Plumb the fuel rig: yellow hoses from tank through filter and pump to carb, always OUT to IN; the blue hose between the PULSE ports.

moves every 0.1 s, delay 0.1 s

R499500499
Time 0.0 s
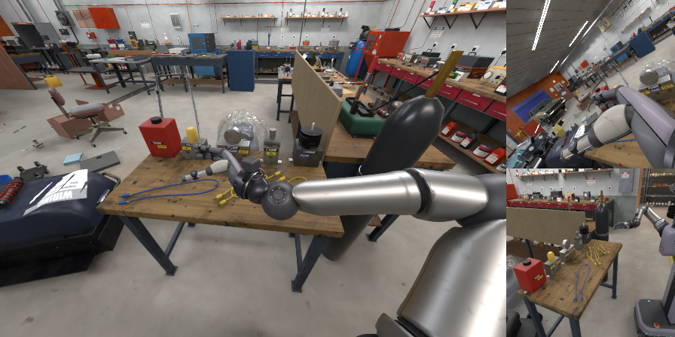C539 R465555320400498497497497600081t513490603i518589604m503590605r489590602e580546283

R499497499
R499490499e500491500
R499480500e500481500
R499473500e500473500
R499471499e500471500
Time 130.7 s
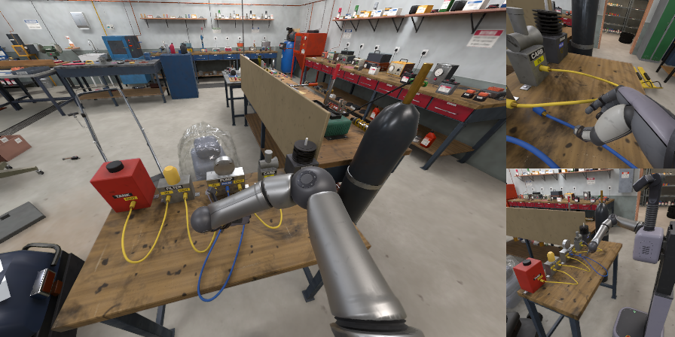C539 R487635342499577564600504496014t512520604i513558605m506536562r492534555e524564308

R501511497500501499500
hold
hold
hold
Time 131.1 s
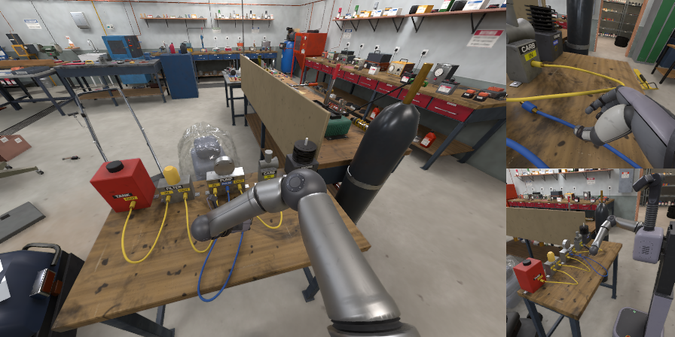C539 R488639341502577564600502495014t512520604i513558605m506536562r492534555e523565308

R500506506
R501514513500499500500
R501522518
R501526519
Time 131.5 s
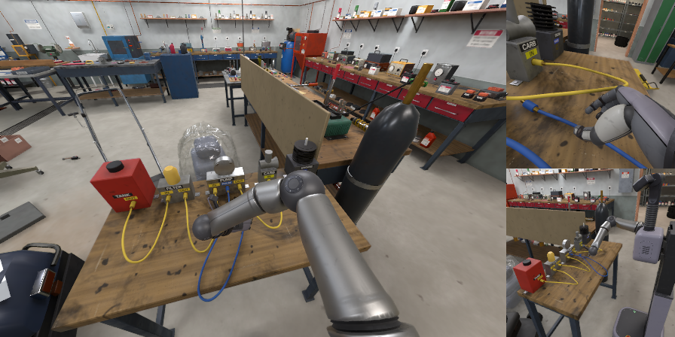C539 R488642345501577564600502495014t512520604i513558605m506536562r492534555e522567308

R500525515
R500521511
R500513505
hold
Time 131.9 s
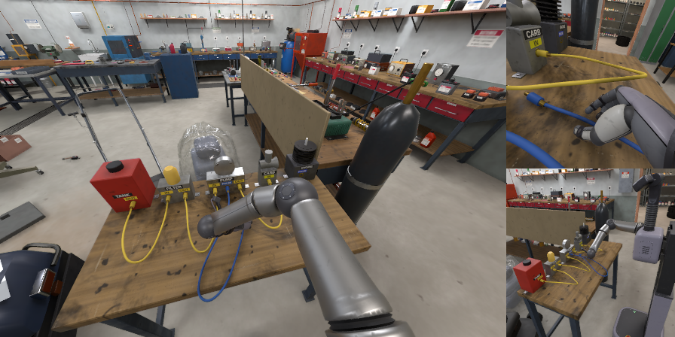C539 R488650349501577564600502496014t512520604i513558605m506536562r492534555e520572308

hold
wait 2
R500498500t500505500i500496500
R500497500
Ri500496500
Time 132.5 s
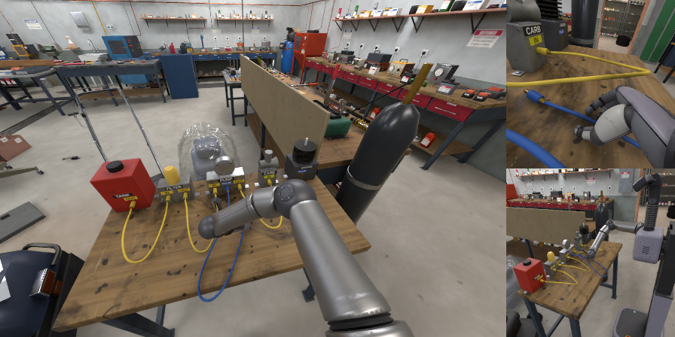C539 R488650349501577564600502496011t512522604i513556605m506536562r492534555e520572308

Rt501506498i501493498m500500499
R499498499t500501500i500499500m499500500
Rt501506499i501494499m500500499
Rt501511497i502489497m500500498r500500497
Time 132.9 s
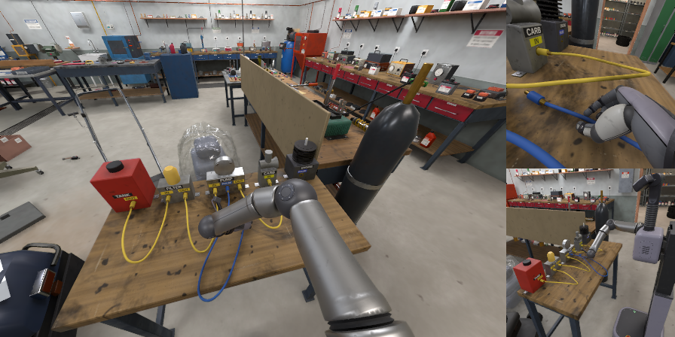C539 R488650349501577564600502496004t513527604i513552605m505536562r492534555e520572308

Rt500498501i500502501m500500501r500500501
Rt499500501i499500501r500500501
Ri500499500m500500501r500500501
Rt501508498i501491497m500500498r500500498
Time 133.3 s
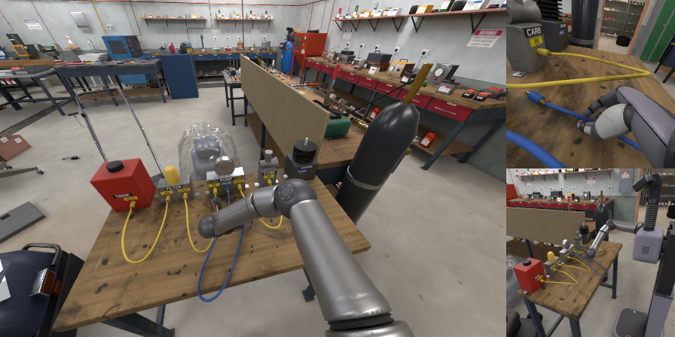C539 R488650349501577564600502496001t513529604i513549605m505536562r492534555e520572308

Rt501513495i502487495m500500497
Rt500503501i500498501m500500501r500500501
Rt500502500i500499500
Rt501509497i501493497m500500499r500500499
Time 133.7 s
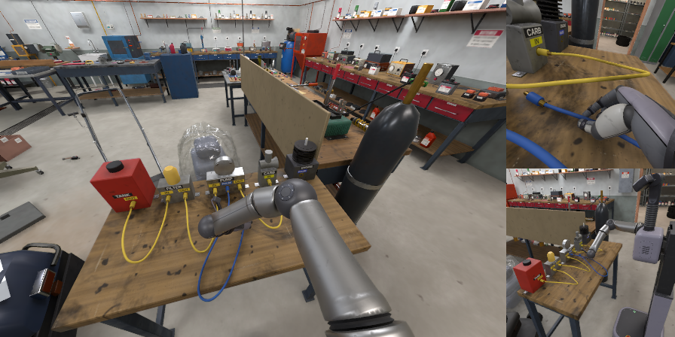C539 R488650349501577564600502496000t512531605i513548605m505536561r492534554e520572308

Rt502516494i503485494
R499499495500498500500m500500497
R498497487500495500500m500500497r500500498
R497495476500490500500r500500498
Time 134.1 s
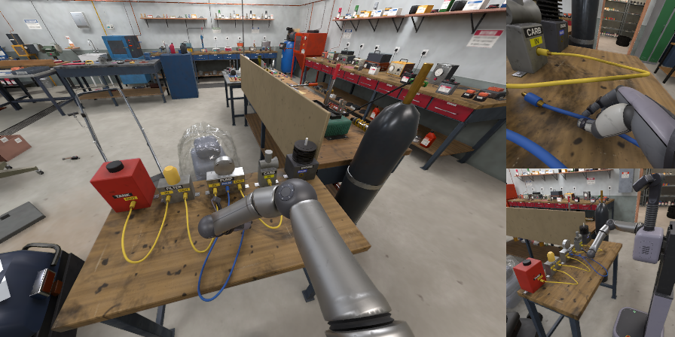C539 R488650348500577564600502497000t514532604i515547605m505536559r492534553e521572308

R495493466500486500500m500500497r500500498
R495487461500485499500r500500498
R496475463500488499500m500500497r500500498
R499462472r500500498
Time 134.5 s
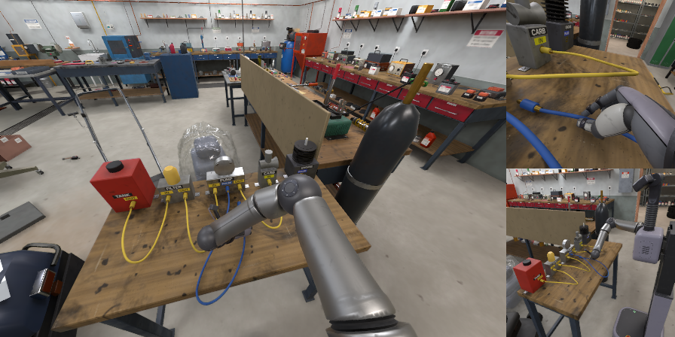C539 R487648340493577564600502509000t514532604i515547605m505536556r492534551e522568308

R504453484500497500500m500500498r500501498
R513454495m500501498
R527462504r500501499
R539474510500503500500m500501499r500501499
